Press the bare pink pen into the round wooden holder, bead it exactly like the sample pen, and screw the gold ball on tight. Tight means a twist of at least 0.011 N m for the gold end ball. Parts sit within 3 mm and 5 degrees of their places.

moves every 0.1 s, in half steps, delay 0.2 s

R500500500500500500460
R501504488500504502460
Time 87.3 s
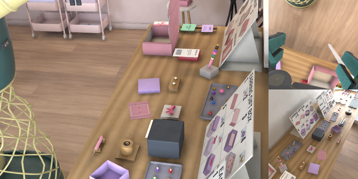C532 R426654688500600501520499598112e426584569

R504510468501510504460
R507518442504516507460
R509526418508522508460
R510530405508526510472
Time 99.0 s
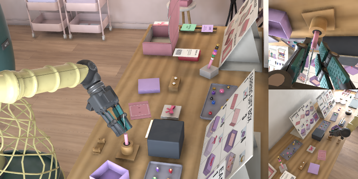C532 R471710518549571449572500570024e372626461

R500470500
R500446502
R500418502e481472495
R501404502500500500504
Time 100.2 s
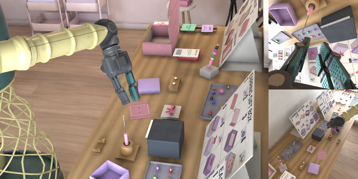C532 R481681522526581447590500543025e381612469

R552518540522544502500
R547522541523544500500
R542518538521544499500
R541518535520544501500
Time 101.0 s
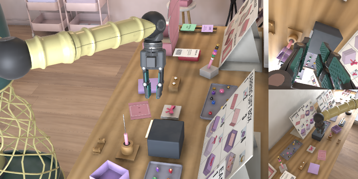C532 R501689538493595471597499475025e406620489

R549520543517544484500
R549520543517544482500
R551520542517544482500
R552520538517544484500
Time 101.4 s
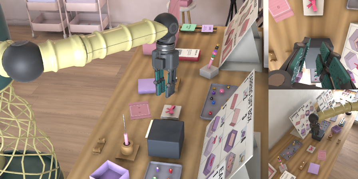C532 R512693548495599485582496443025e412626494

R551522534517544484500
R550520529517542484500
R550518523517544482500
R551518517515544481500
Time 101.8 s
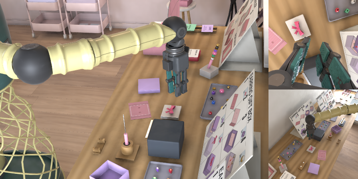C532 R523698556504600498557497418025e416631499

R553516511507544479500e508518510
R554514508502544476500e508514510
R553514501500544475500
R555514494498544475500
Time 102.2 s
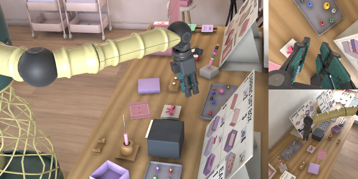C532 R535702559517598503525499403025e419636503

R558516490498544475500
R559518488498544475500
R557518488498544475500
R557520494498544477500
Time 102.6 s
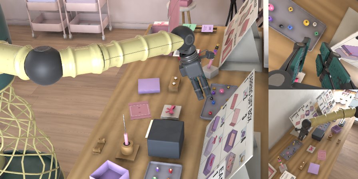C532 R548706557533594494490497401025e422638507

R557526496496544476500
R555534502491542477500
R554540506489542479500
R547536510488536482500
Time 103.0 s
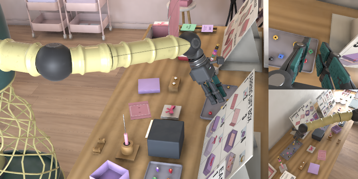C532 R560712556544587479457500410025e427640517

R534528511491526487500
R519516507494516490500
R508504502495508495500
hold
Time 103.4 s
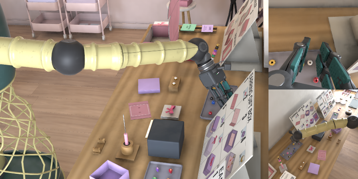C532 R570720558545581463436500423025e434647535

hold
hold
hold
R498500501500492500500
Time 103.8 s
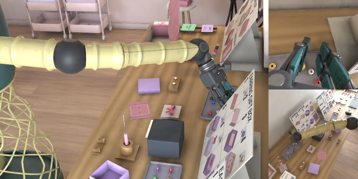C532 R570720558545580461435500424025e435647538

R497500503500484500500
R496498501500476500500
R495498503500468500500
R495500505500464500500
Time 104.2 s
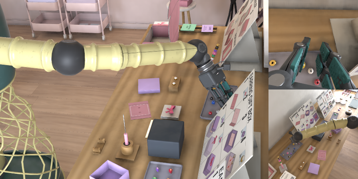C532 R570720558549580465441500419025e434647535

R493500504500464500500e482506450
R493500504502464500500
R493500504502462500500
R493498504500462500500
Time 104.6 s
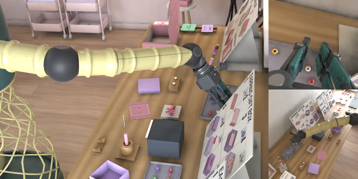C532 R568720559556580478465499406025e431646525

R493500504500464500500
R494500507502464500500
R493500504502464500500
R492500506500462500500
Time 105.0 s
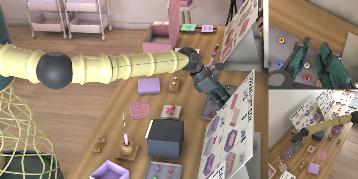C532 R567720561560580497496500400025e426648514

R493500504500462500500
R492502506502464500500
R492500506502464500500
R491498504500466500500
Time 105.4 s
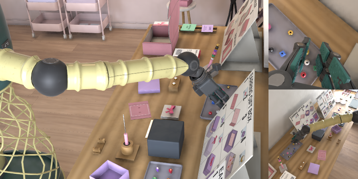C532 R565720562559580512521500402025e423649510

R493498504500468500500
R495500505500474500500
R497500503500482500500
hold
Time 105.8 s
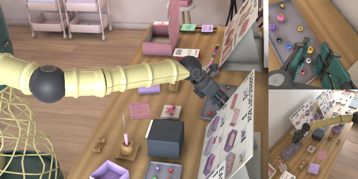C532 R564720562554580526544500410025e422654508

hold
R500500502
hold
R500502502500500500496
R500512500
R500524500
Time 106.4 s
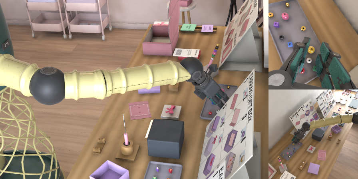C532 R563720563552580529549500413025e421656508

R500528500
R500524500
R500514500
R500506502
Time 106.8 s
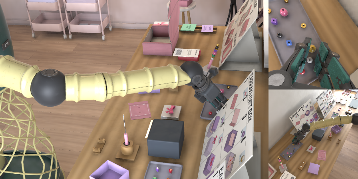C532 R563725563552580529549500413021e422659509

hold
R500500500500500500488
hold
hold
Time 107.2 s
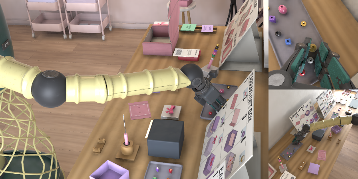C532 R564727563552580529549500413021e422659509

hold
hold
R498500500500500500496
hold
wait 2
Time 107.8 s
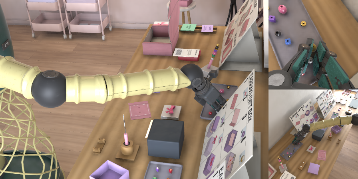C532 R563727562553580529549500413013e421659509

R500478502
R498452501
R489426495
R475414485500504500500
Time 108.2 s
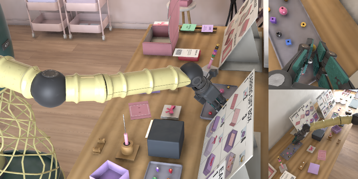C532 R563722562553580529549500413013e421656508

R452424469500514500500
R430438459502524500500e446446420
R419452453502526500500e436456418
R414462449500526502500e433460423
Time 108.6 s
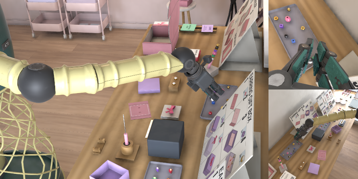C532 R556707558555579525542499409013e416647499

R414464449500528502500
R412466449501528502500
R414464449501526502500
R414466449500526502500
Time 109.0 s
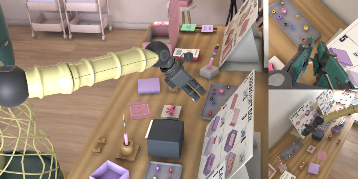C532 R537698547560579513522500402013e402637482

R414466449500528502500
R412466449500528502500e433484454
R412466449500526502500e431488455
R412468449500524502500e432488460
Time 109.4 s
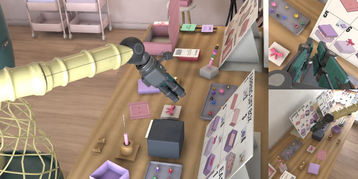C532 R517690536561579501501500400013e386631469

R412472449500526502500e429490461
R410480448500526502500
R412488449500520502500
R419496453500512502500
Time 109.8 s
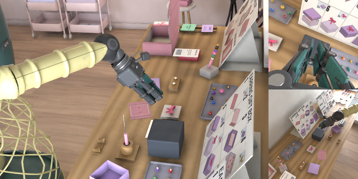C532 R497684524560579489482500402013e370629459

R437502463500508502500
R459506475
R480504489500502502500
hold
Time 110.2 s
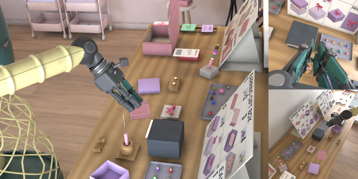C532 R481683515559579484474500403013e354629452

hold
hold
R498500501
R491502502
R489502501
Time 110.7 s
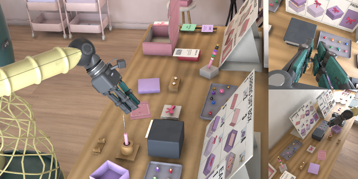C532 R480683514558580484473500404013e352629451

R489502501
R489502501
R489502501
R491504502
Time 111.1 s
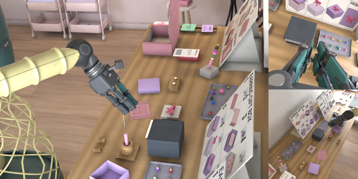C532 R478684514558580484473500404013e350630451

R493508502
R497510503
R500510502
R500510502
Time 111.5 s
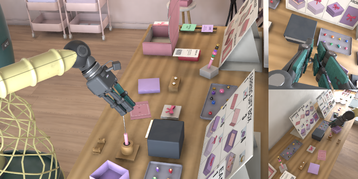C532 R476686514558580484473500404013e349630450

R500512500
R500510500
hold
hold
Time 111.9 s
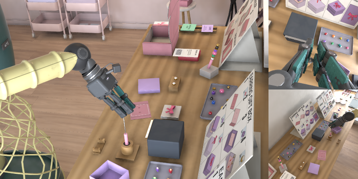C532 R476688514558580484473500404013e349631450

R500502502
R500518502
R500536502e502520499
R500548500
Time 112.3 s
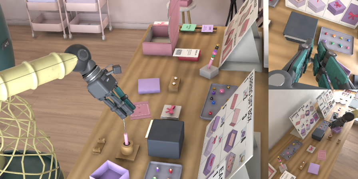C532 R476689514558580484473500404013e349631450

R498554500
R500552502
R500548502
R500534502
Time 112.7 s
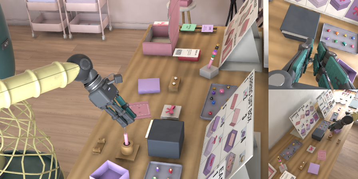C532 R476698514558580484473500404013e350635450

R500520502
R498508500
hold
hold
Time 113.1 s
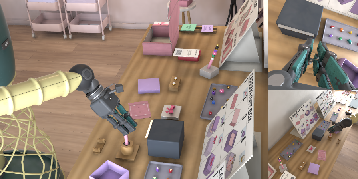C532 R476706514558580484473500404013e351638450

R500500500500500500500
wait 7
R500500502500500500514
R500500502500500500510
hold
hold
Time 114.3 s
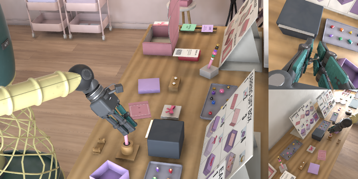C532 R476706514558580484473500404013e351638450

hold
hold
R500498500
R500486500
R500468500
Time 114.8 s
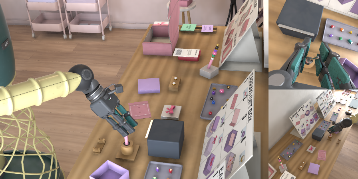C532 R476706514558580484473500404023e351638450

R500440502
R500414502500500502504
R510406509
R528412520e526470511
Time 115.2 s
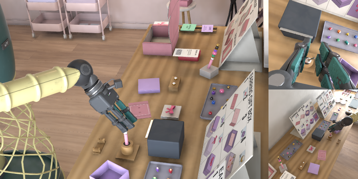C532 R476699514558580484473500404023e350635450

R553442534e558478523
R576482548
R588510558
R590522560
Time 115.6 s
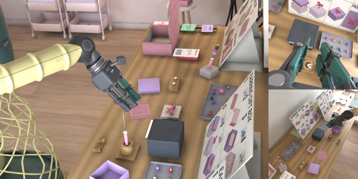C532 R484681520558580484474500404027e361627455

R586528559
R586530559
R586530559e588518558
R586532559
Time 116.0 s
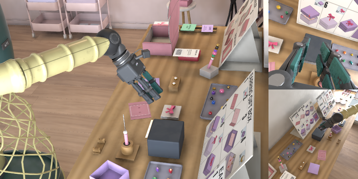C532 R501685531557580484473500404027e378627464

R587532557
R587530557
R587530557
R585532557
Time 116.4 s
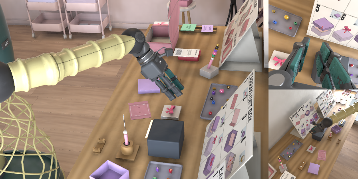C532 R521692543557581484473500404027e397630478

R585532557
R587532557
R587532557
R587532557e556538589
